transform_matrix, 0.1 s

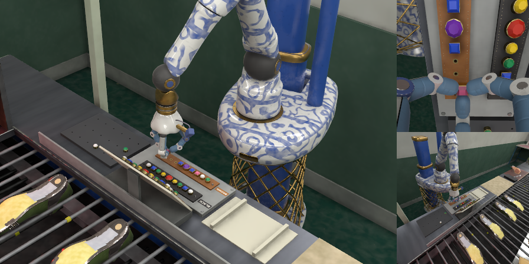R 355 -170 37, -1 0 -100, 67 -74 0, 11, tips 0 -15 133, 12 7 133, -11 6 132. Base. Camera 1563 471 1068, -75 -34 -57, -42 91 2
matrix: 0.742 0.670 -0.008 0.355 0.670 -0.742 -0.002 -0.170 -0.008 -0.004 -1.000 0.037; gripper: 0.011; thumb: 0.000 -0.015 0.133; index: 0.012 0.007 0.133; middle: -0.011 0.006 0.132
base: 0.000 0.000 0.000

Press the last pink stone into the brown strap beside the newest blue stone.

matrix: 0.744 0.669 -0.004 0.353 0.669 -0.744 0.014 -0.147 0.007 -0.013 -1.000 0.031; gripper: 0.000; thumb: 0.000 -0.004 0.125; index: -0.002 -0.003 0.122; middle: 0.001 0.000 0.124
